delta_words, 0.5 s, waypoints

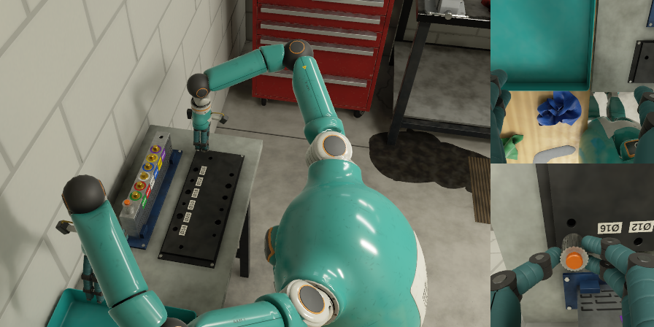R -139 1230 1202, 0 100 0, -19 0 -98, 19, tips 0 -18 145, 12 17 146, -12 18 146. L -291 970 589, 0 100 0, 24 0 97, 126, tips 0 75 145, 12 -74 147, -12 -74 147. Base. Camera 1305, 0 74 67, 100 1 0

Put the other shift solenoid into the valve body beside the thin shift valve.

R left 95 up 74 tipaway 0 close 15t500514495i500490497m500489496 L left 1 down 1 B500500500
